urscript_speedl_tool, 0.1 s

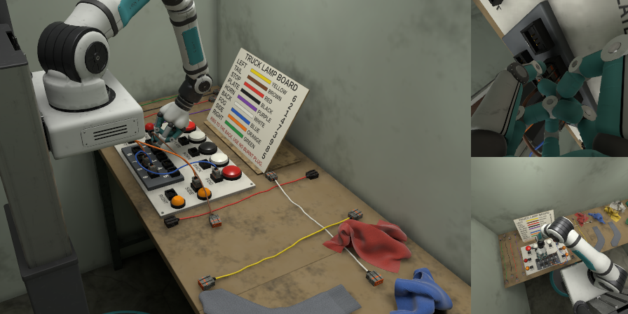R -252 829 1390, -56 81 -16, 49 17 -85, 15, tips 0 -21 151, 25 -8 108, -4 -6 134, -7 17 144, 20 7 93. Base. Camera 894, 0 54 84, 100 -1 0

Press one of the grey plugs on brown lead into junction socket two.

speedl(in_tool([0.000, 0.000, 0.000, 0.00, 0.00, 0.00]), a=5)
rq_move(219)
set_thumb([0.000, -0.137, 0.031])
set_index([0.000, 0.000, 0.000])
set_middle([-0.029, -0.012, -0.036])
set_ring([-0.051, 0.131, 0.050])
set_little([0.000, 0.000, 0.000])
set_base([0.000, 0.000, 0.00])
